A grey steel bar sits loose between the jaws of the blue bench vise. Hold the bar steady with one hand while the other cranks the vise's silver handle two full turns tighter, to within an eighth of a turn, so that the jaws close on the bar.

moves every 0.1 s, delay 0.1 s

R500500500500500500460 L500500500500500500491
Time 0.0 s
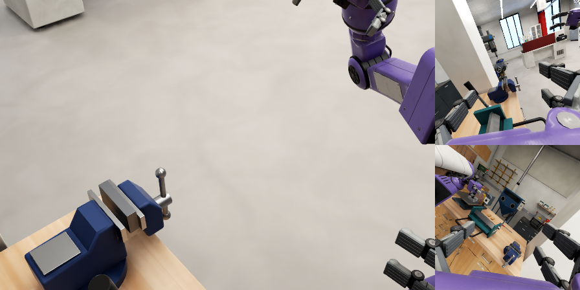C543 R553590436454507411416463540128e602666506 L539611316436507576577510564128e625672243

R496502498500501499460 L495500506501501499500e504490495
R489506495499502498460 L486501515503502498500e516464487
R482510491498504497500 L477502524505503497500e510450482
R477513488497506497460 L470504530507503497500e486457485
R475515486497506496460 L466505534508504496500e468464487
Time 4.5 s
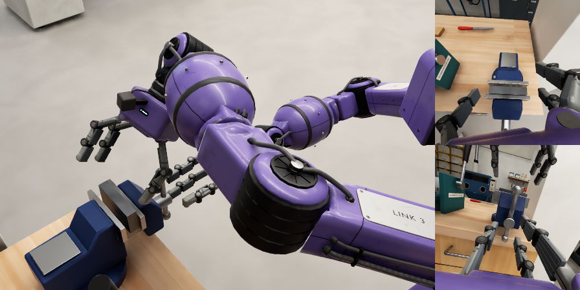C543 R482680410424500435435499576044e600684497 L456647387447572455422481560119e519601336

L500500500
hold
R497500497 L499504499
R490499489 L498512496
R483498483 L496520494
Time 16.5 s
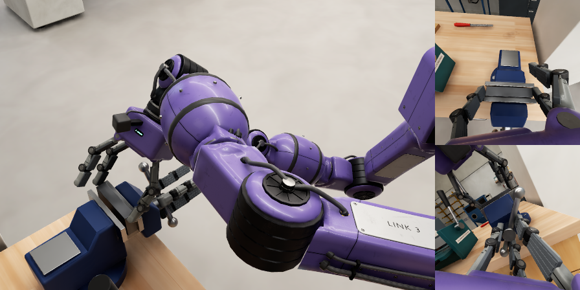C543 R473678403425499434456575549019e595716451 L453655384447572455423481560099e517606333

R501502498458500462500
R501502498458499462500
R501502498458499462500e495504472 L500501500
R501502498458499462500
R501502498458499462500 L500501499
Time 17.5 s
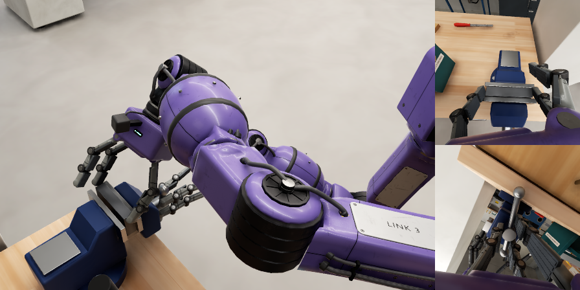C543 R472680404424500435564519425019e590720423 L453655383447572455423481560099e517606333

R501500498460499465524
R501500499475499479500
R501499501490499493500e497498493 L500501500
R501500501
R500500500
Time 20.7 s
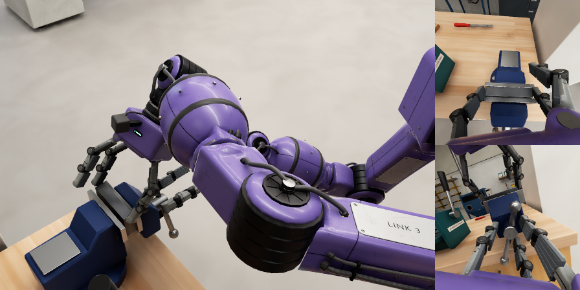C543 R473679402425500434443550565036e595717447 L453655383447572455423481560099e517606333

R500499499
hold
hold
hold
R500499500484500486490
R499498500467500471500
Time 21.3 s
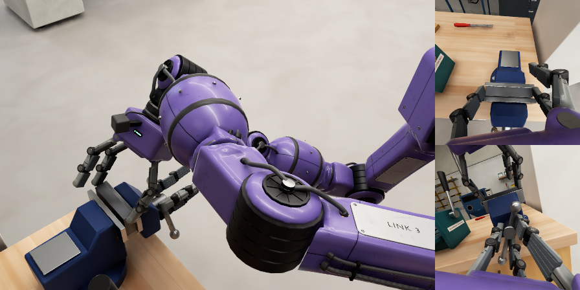C543 R473679402425500434444553564019e595717447 L453655383447572455423481560099e517606333

R499498501461501465500
R498499501461501465500 L499501500
R498500501461501465500e495503472
R498500502461501465500
R498501502462501465500
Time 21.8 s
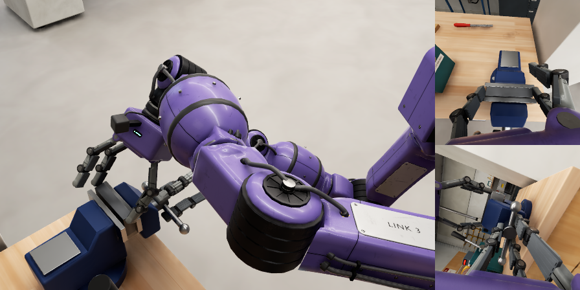C543 R473678402425499434497600502019e593719435 L453655383447572455423481560099e517606333

R498502502462500465500 L500501500
R498503501461500464500
R498503501461500464500e493498475 L499501500
R498504501462500465500
R499504500462499465500
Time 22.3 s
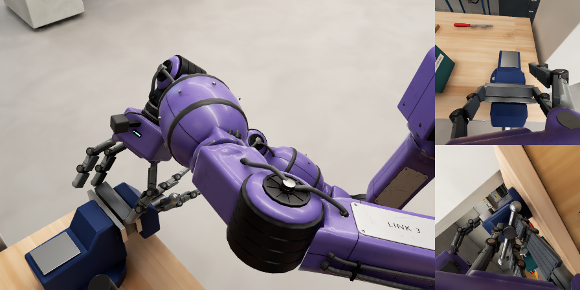C543 R472678403424499435552559438019e589719422 L453655383447572455423481560099e517606333

R499505500461499464500
R500505499461499464500e492495476
R500505499462499465500e492495476 L500501500
R501505498464498467500e493495480
R501504498477498479500 L500501500
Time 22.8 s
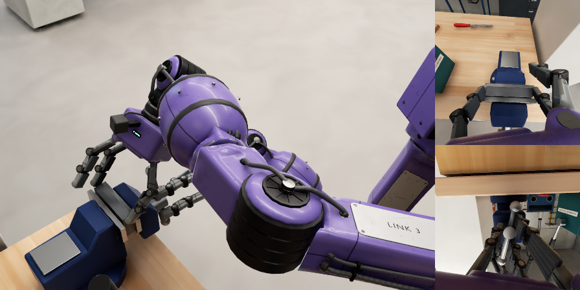C543 R471679403424499435561466428019e586717409 L452655383447572455423481560099e517606333

hold
hold
hold
R500500500500500500500
hold
hold
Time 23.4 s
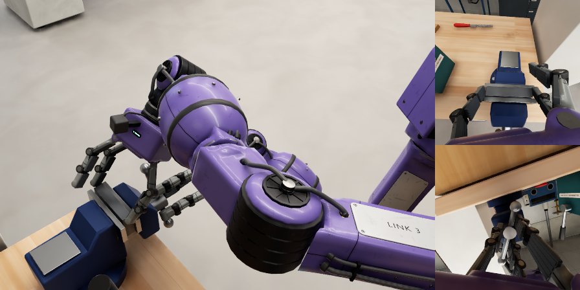C543 R471679403424500436556450434019e585716406 L452655383447572455423481560099e517606333

hold
R500500500500499500524 L500501500500499499520
hold
hold
hold
R499500500500500500500 L500500500499500500500
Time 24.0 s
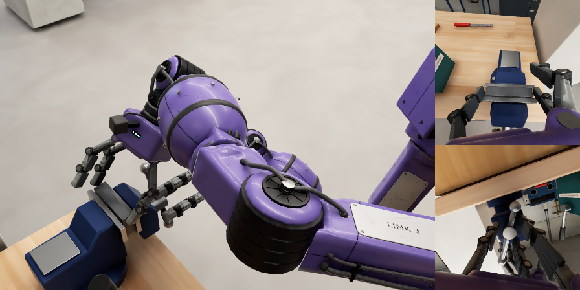C543 R471679403424500435556450434044e585716406 L452655383448572455422481560108e517606333

R500500500
R505500503500499500540 L501495501500500500509
R515502511500498500540 L504485504
R526503521500499500540 L508474507
R536501529500500500540 L512463510e509471508
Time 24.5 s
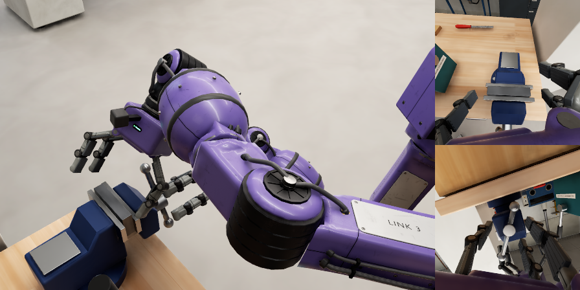C543 R475680406425500434557450435077e586717407 L453651384447572455422481560128e517605334

R539500533500500500540 L513458511e514459512
R536500531500499500540 L512460511e514465512
R527500524500499500535 L509471508e510479507
R513500512 L504487503
L500497500
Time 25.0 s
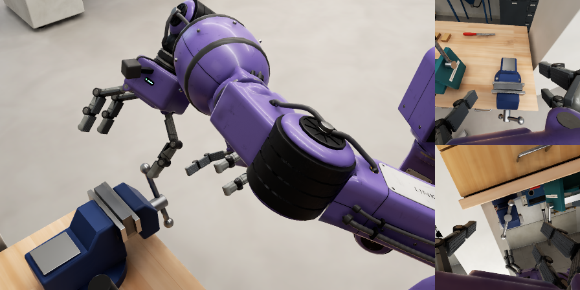C543 R493680421425500434557450435124e597721416 L460632389447572455422481560128e523589338

hold
hold
hold
R500500500 L500500500
hold
hold
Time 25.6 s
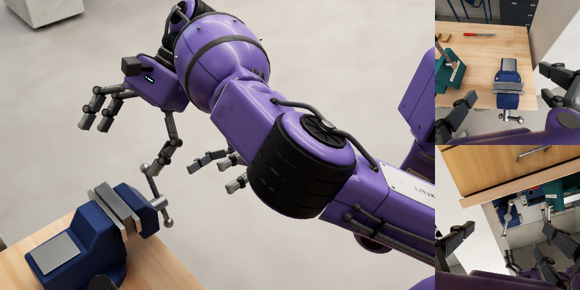C543 R493680421425500434557450435128e597721416 L460632389447572455422481560128e523589339

hold
hold
hold
hold
hold
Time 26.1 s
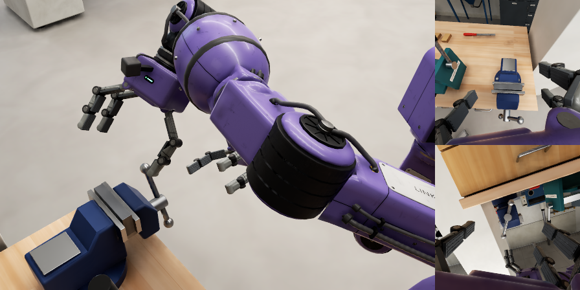C543 R493680421425500434557450435128e597721416 L459632389447572455422481560128e523589339

hold
hold
hold
hold
hold
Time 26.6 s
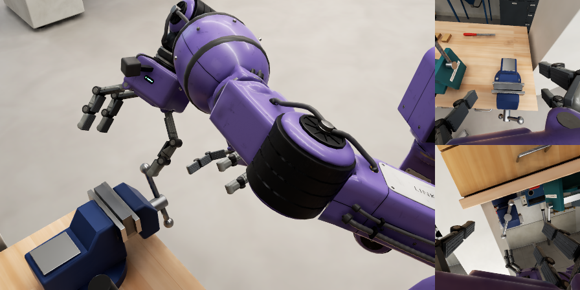C543 R493680421425500434557450435128e597721416 L459632389447572455422481560128e523589339

done
